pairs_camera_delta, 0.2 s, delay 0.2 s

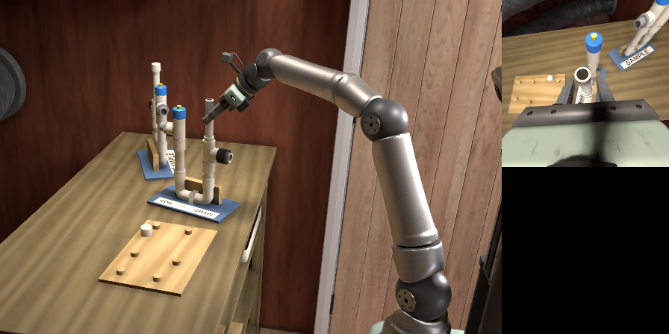R -110 -136 1537, -72 57 40, 20 -38 90, 41. Base. Camera 783, 4 -91 -40

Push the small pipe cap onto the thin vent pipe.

position x=+54 y=-37 z=-43 rotation rx=+0.0 ry=+0.0 rz=+0.1 grip=+13
